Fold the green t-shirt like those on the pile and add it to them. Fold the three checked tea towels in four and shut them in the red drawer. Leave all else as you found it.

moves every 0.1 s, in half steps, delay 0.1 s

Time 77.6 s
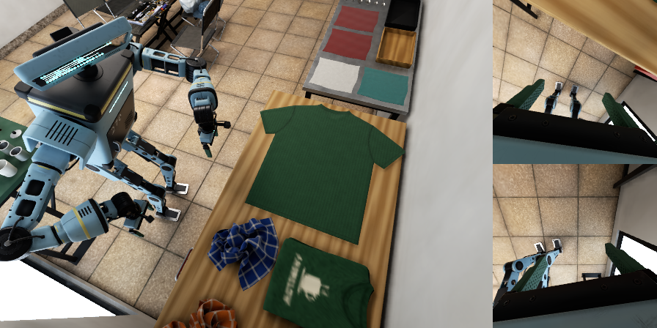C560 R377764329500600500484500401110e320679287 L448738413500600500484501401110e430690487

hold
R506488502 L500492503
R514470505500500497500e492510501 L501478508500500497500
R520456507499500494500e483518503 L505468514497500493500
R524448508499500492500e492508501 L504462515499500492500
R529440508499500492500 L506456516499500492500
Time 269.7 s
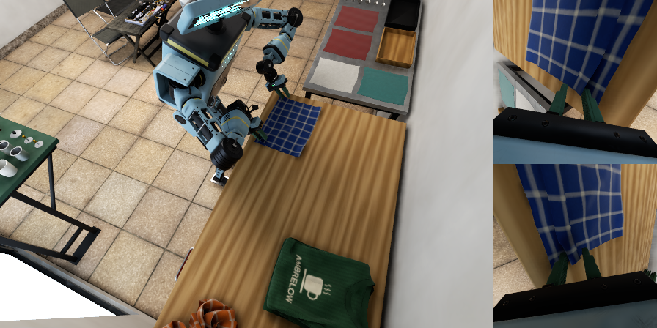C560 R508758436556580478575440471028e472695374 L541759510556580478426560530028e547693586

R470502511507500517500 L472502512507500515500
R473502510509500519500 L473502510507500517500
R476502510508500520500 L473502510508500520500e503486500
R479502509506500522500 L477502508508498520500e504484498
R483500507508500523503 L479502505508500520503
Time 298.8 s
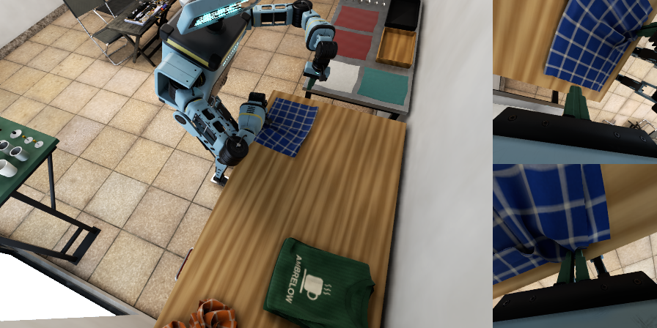C560 R501762454501600501442501419005e477702381 L564723487483598504404482520000e556671560

R498478489506490495500
R498484486508490496500
R499490484508490496500
R500496483508490496500
R500500483508488496500
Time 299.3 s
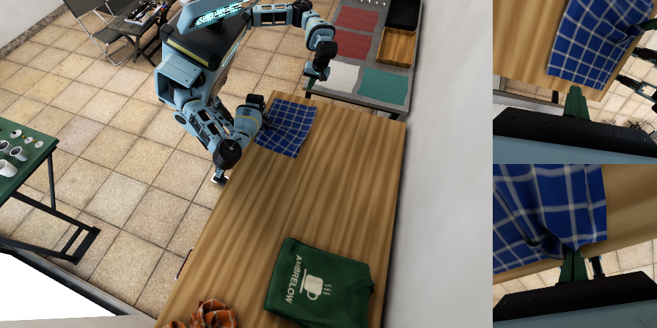C560 R501758451505600508450509414002e472698375 L564723487483598503404482520000e556671560

R502504484508490496500
R503506485507490497500
R502506487507492497500
R501506488505494496500
hold
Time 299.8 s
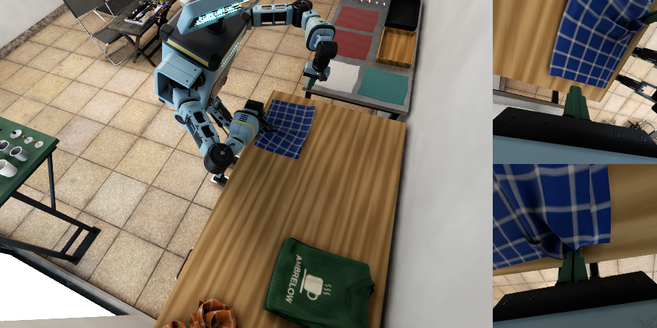C560 R501759446507599515458517411002e464697370 L564723487483598503404482520000e556671560

R501502498500498500500
hold
R500500500
R502500501
R511498508496500502500
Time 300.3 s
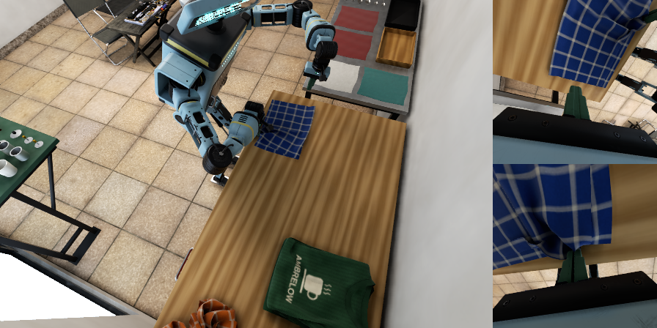C560 R501759446507598516459517410002e463697369 L564723487483598504404482520000e556671560

R524496515492500504500
R532496518489500505500
R530496517489500505500e549492531
R519498511
hold
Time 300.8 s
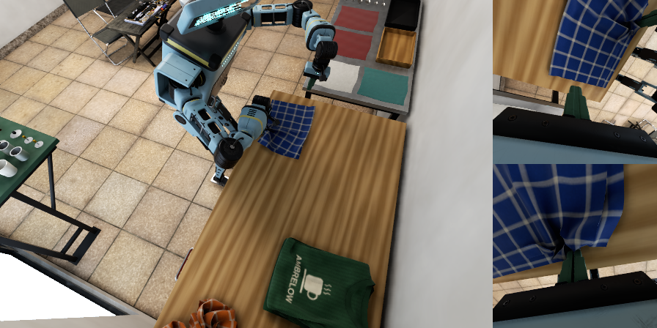C560 R508758450504600508459509409002e473696375 L564723487483598504404482520000e556670560

hold
hold
R500500500500500500528
hold
hold
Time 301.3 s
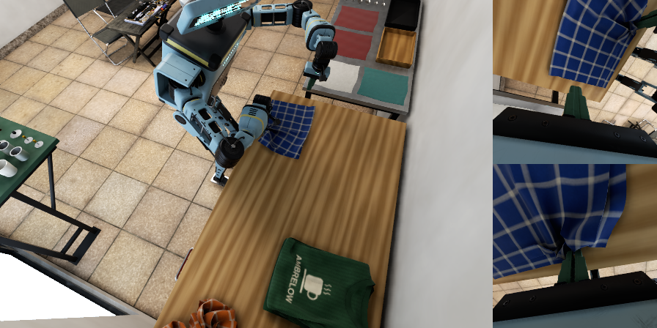C560 R508758450504600508459509409011e474696376 L564723487483598504404482520000e556670560

hold
hold
hold
R500492500 L492500504500492497510
R498482499497498500500 L484502508501484496508
R497478498 L480504510501482496500
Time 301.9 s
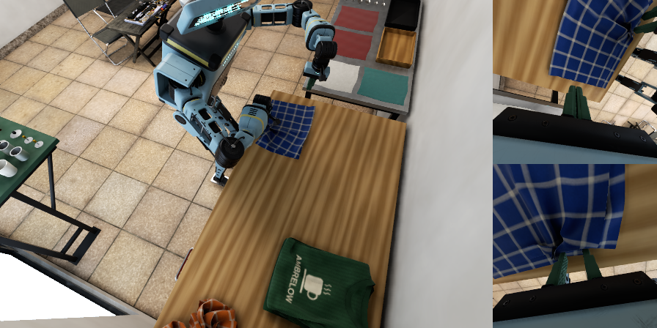C560 R508758450504600508459509409030e474696376 L564723487483599503403483517007e555670560

R497476498497498500503 L479506512502480497500
R498476496496498502500 L476506512502476497504
R496476495 L473508513501474496509
R496476495498498503500 L471512513501472496500e497496525
R495476494496498502500 L469514515501470496505
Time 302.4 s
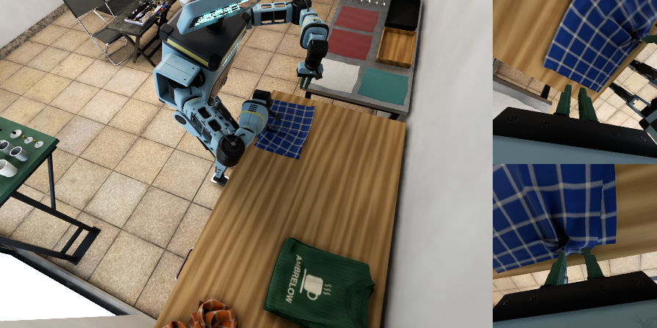C560 R507751449503600505460506408033e475692376 L557725490487599501401487496015e555671566

R495480494496498502500 L469514515502468494500
R496484492496498502503 L467518515502468494506
R495486489496498502500 L465518514502468494500
R493488490496498502500 L465522514502466494505
R493494490497498500500 L464524516502466494500
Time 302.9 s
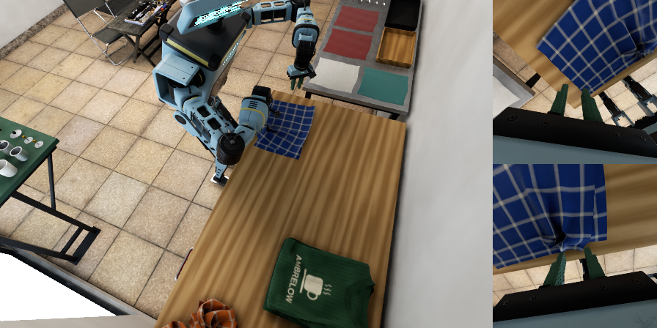C560 R506746447501600502462502408036e476689375 L548729494493600499406493467026e554671572

R495498489497498500500 L464524516502466494505
R494502488 L465524514502466494500
R492504487 L465524514502466494500
R492506484 L463528513502466497500
R492508484 L465530511500468500500e499512502
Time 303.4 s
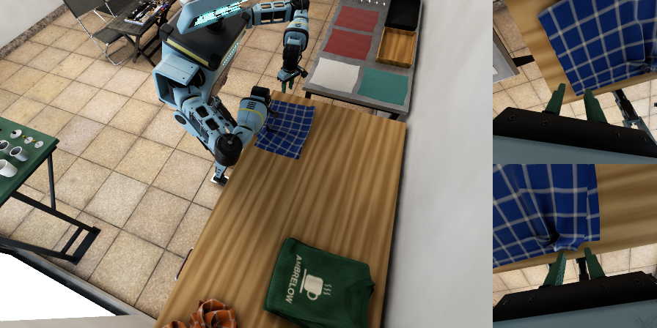C560 R504745444500600500463500407036e474688373 L538736499500600500422500438036e554674574

R492510484 L465532511500468500500
R493512483 L466534513500470500500
R493514483 L469536509499472502500
R492516484 L471536509500472500500
R493516485 L474534508500476500500
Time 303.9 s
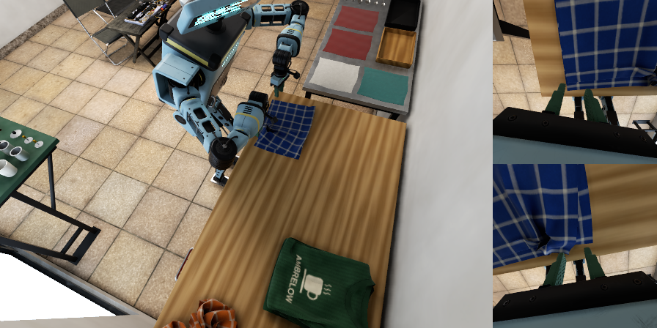C560 R502748439500600500463500407036e468689370 L528745502500600500444500417036e553680574

R494516484e485498489 L474532508500478500500
R493516485 L477530508500480500500
R495512489 L482524504500484500500
R497508493 L489512502500490500500
L497504500
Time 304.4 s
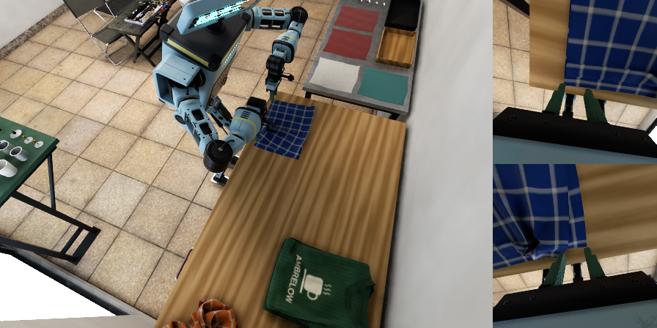C560 R500752435500600500463500407036e464689368 L522753504500600500462500408036e552687574

hold
hold
R500500500500492500500
R501502498500486500500 L500502500
R502502497500482500500 L500504500
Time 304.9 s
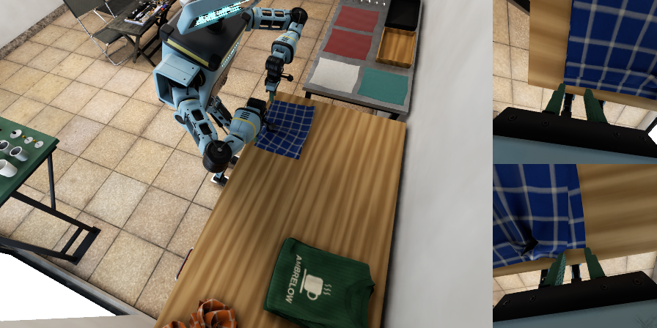C560 R500753435500600500467500406036e464689367 L521754504500600500463500407036e552688574

R502502497500478500500 L500504500500498500500
R501502498500476500500
R500502497500476500500 L500502500
R501504496500474500500 L502504501
R502504497500472500500 L502504501500498500500
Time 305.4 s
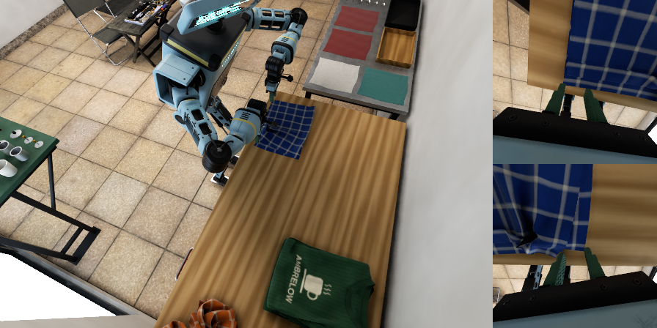C560 R500754434500600500488500401036e464689367 L521755504500600500464500407036e552688574

R502504497500470500500 L500504500
R501504496500468500500 L500504500
R501504496500468500500 L500504500500498500500
R502504497500468500500e503490500 L500504500
R502504497500466500500 L500504500
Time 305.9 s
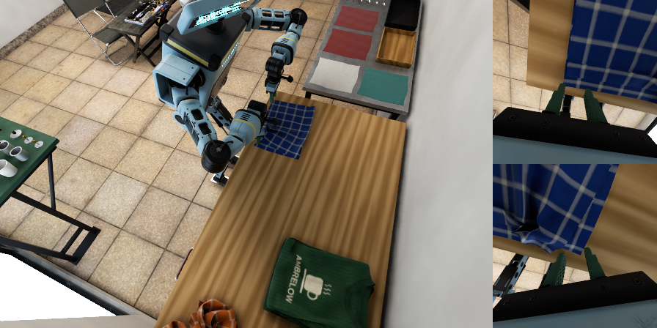C560 R501755433500600500518500402036e463688367 L522756504500600500466500406036e552689574

R502504497500466500500 L502504501500498500500
R501504496500468500500 L502504501
R502504494500466500500 L500504500
R501504496500466500500 L500504500500498500500
R502504497500468500500 L500504500
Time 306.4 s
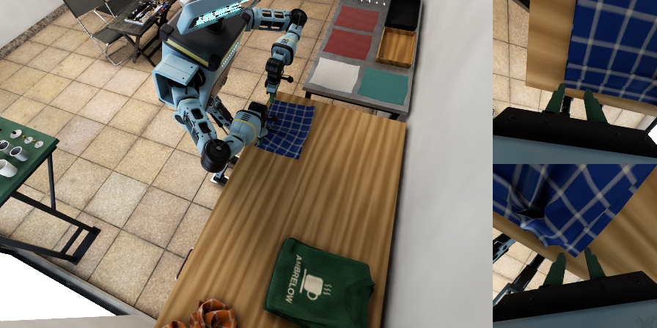C560 R501756432500600500549500413036e463687366 L522757504500600500467500406036e552689574

R502504497500468500500 L500504500
R501504496500468500500 L500504500500498500500
R501504496500470500500 L500504500e501496498
R502504497500472500500 L500504500
R502504497500472500500e504490501 L501504498
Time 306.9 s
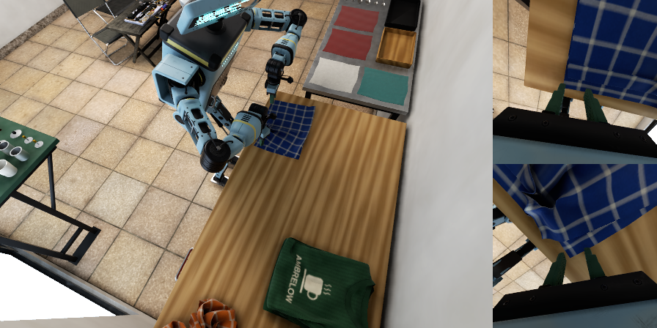C560 R502757431500600500573500431036e463686366 L522758504500600500468500405036e552690574

R501504496500474500500 L500504500500498500500
R501502496500476500500 L502502501
R501502498500478500500 L502502501
R501502498500482500500
R501502498500484500500 L500502500
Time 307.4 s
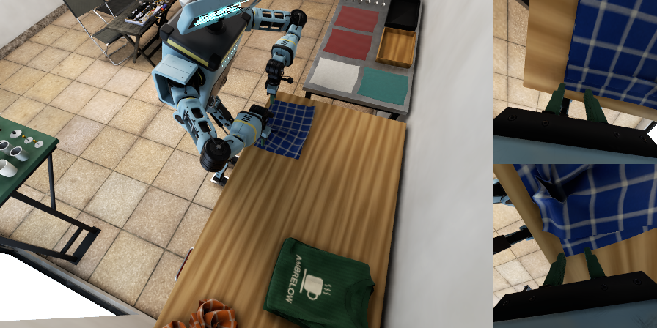C560 R502758430500600500587500450036e463684366 L522759504500600500469500405036e552690574

L500502500
hold
hold
R500512500 L500512500
R500522500 L500522500
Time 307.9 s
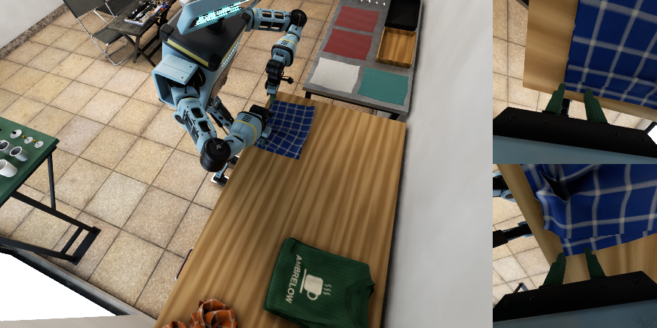C560 R502758430500600500589500455036e463684366 L522760504500600500469500405036e552690574

R500526500 L500526500
R500524500 L500524500
R500516500 L500514500
L500512500500498500497
hold
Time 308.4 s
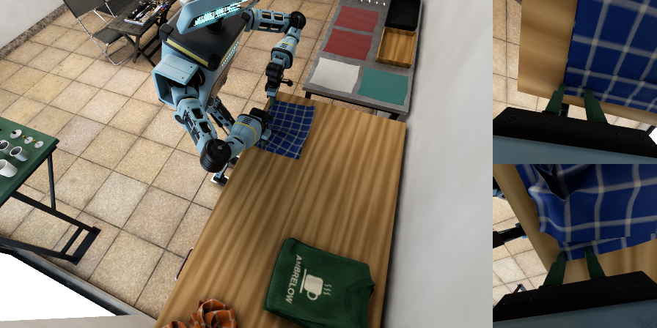C560 R502763430501600500589499455036e463687367 L522764504501600500469500405036e551693574

hold
hold
hold
R500508500499500502493 L499512502502500501496
hold
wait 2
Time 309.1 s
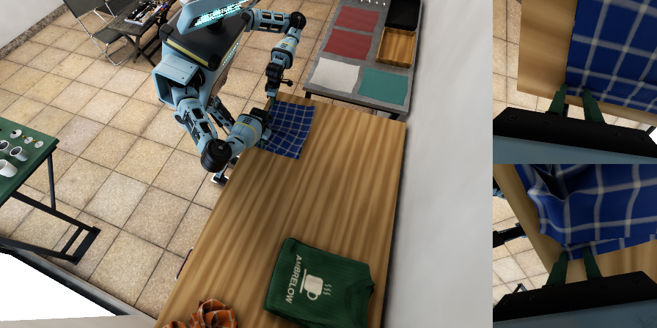C560 R502763430500600500589500455029e464687367 L522764504501600500470500405030e551693573

R498508499502500501495 L500512503500500500494
hold
hold
hold
R498508499499500502494 L500512500502500501494
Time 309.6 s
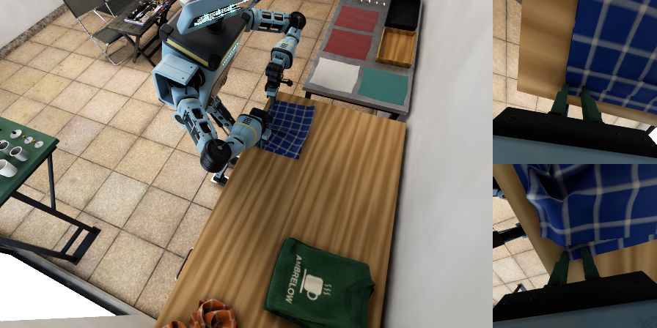C560 R502763430500600500589500455025e463687367 L522764504501600500470500405025e551693574

hold
hold
L500512503
R498508499502500501494 L500512503500500500494
hold
hold
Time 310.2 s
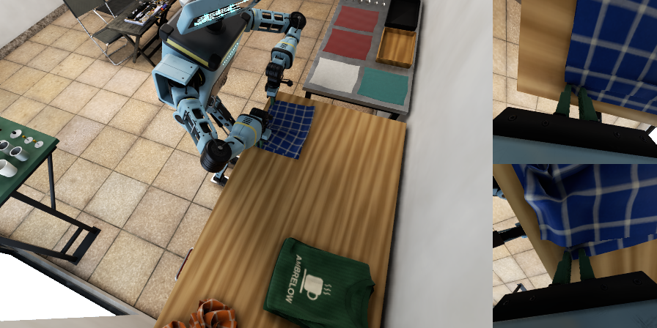C560 R502763430500600500589500455015e463687367 L522764504501600500469500405015e551693574

R498508499499500502500
R498508499499500502494 L500512503502498501495
hold
hold
hold
R500508500500500500494 L500512503500500500496
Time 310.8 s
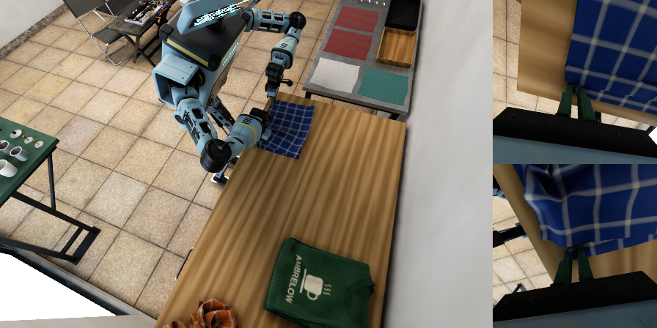C560 R502763430500600500590500456012e463687367 L522764504500600500470500405011e551693574

hold
hold
L500512503502500501500
R498508499500500503495
hold
hold
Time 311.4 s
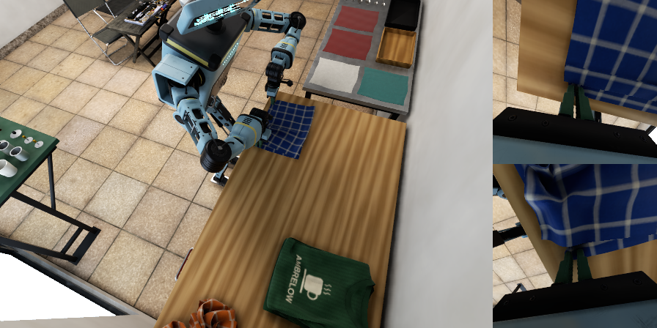C560 R502763430500600500590500456010e463687367 L522764504500600500470500405006e551693574

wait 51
R497496500500500500500 L502498501
R496484502 L503484500502502501500
R498470503500498500500 L502468497500504500495
R496464502500496500500 L500460497500504500500e506472499
R496468502500496500500 L500462497500504500500e506472499
